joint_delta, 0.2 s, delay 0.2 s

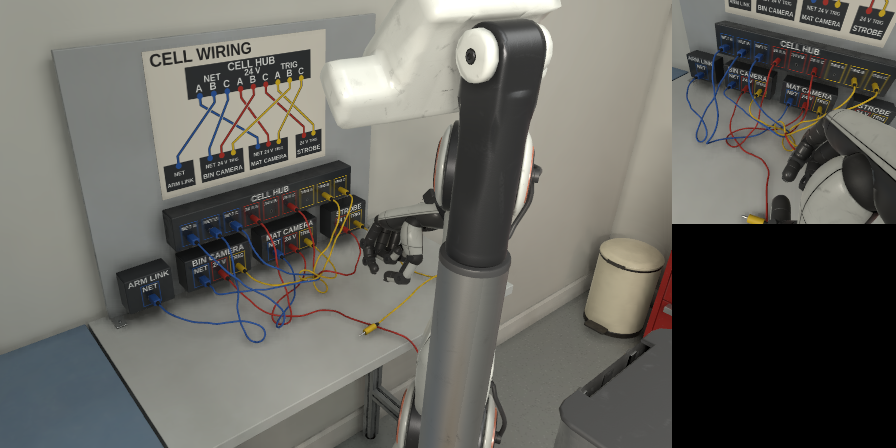R joints 55 1 119 26 76 -90, 430 -217 119, -2 42 -91, 100 -1 -3, 8, tips 24 45 154, 25 88 157, 9 62 105, -14 57 94, -31 55 84. Torso joints 429. Base. Camera -288 468 772, 69 -55 -47, -62 -79 1

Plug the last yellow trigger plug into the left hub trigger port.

R494635479511512319499t499500500i500499500m500500501l500500500 B500500500
